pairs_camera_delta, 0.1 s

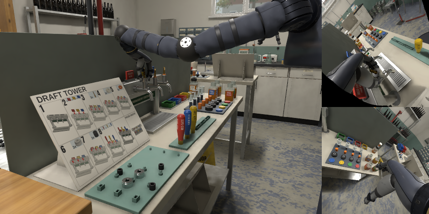R 631 -377 1422, 0 97 26, -65 -19 73, 96, tips 15 -12 123, 21 106 124, 4 106 125, -13 107 122, -28 104 102. L -76 -133 1124, 1 96 26, -65 20 -73, 25, tips 16 -26 124, 24 -67 125, 6 -66 125, -10 -42 56, -22 -41 51. Base. Camera 1233, 0 -97 -26

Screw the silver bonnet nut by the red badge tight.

R: position x=+1 y=+0 z=+0 | L: position x=+0 y=+0 z=+0 rotation rx=+0.0 ry=-8.3 rz=-1.7 grip=+3 thumb thumb_x=+0 thumb_y=+2 thumb_z=+0 index index_x=+0 index_y=-2 index_z=+0 middle middle_x=+0 middle_y=-2 middle_z=+0 ring ring_x=+1 ring_y=+0 ring_z=+0 little little_x=+0 little_y=+0 little_z=+1 | base forward=+0 left=+0 turn_left=+0.0
